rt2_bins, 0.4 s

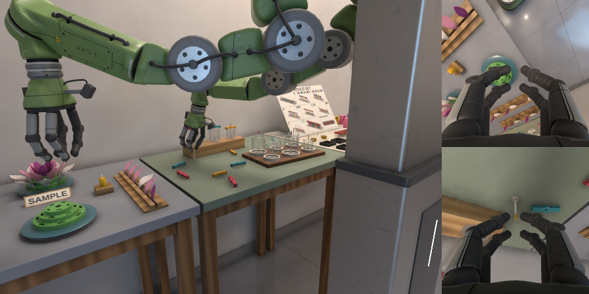R 656 39 870, 28 12 -95, -38 92 0, 16, tips 18 -16 147, 18 16 147, -18 16 147, -18 -16 147. L 319 514 1006, 0 0 -100, -80 60 0, 16, tips 18 16 146, 18 -16 146, -18 -16 146, -18 16 146. Base. Camera -314 540 1149, 80 -54 -26, -56 -82 -4

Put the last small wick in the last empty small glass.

0 128 128 128 128 128 128 245 128 133 128 128 124 128 128 124 128 128 132 128 128 128 128 128 128 128 223 128 128 128 128 128 128 128 128 128 128 128 128 128 128 128
